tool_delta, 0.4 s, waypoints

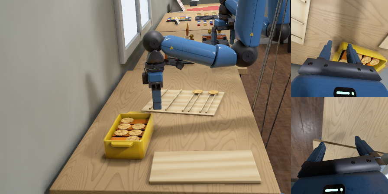R 367 408 1894, -7 99 10, -94 -4 -33, 94. L 8 471 1253, 0 100 0, -4 0 -100, 48. Base. Camera 568, -2 33 94, 100 7 0

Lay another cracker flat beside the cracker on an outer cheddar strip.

R500500500 L565373508501500487500 B500500500
